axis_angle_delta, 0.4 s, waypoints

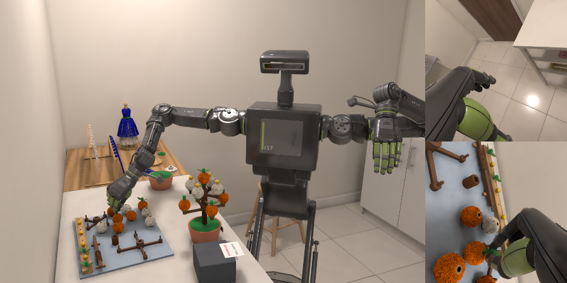R 401 -572 70, -2 -41 -91, 99 -13 4, 0, tips 15 35 124, 17 52 125, 7 45 63, -10 43 56, -22 41 51. L 317 324 329, 0 0 -100, -100 0 0, 96, tips 15 12 123, 21 -106 124, 4 -106 125, -13 -107 122, -28 -104 102. Base. Camera 1459 177 721, -91 -31 -29, -32 95 -1

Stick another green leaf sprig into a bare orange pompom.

right position: -0.1 0.0 -1.1; rotation: 0.45 -0.12 0.88 0.1; thumb: 0.2 1.3 -0.4; index: 0.2 -1.2 -0.5; middle: 0.0 0.0 0.0; ring: 0.0 0.0 0.0; little: 0.1 -0.1 0.1
left position: -0.1 0.0 0.0
